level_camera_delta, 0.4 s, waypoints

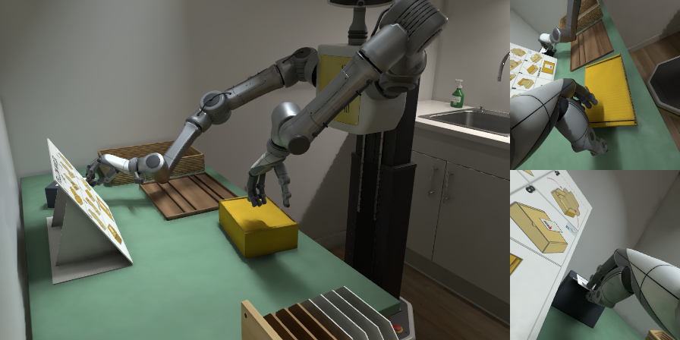R -574 514 1386, -77 64 2, -64 -77 1, 4, tips 16 38 135, 25 57 136, 6 58 136, -11 55 131. L 49 442 1034, 18 97 -17, 72 -24 -65, 75, tips 11 -5 134, 25 -96 136, 7 -97 135, -11 -98 131. Base. Camera 1396, 0 33 95, 100 0 0

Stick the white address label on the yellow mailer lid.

R500500499500500500496t505540478i495476487m499486493r500491497 L500500500500500500499t500500500i500499500m500500500r500500500 B500500500
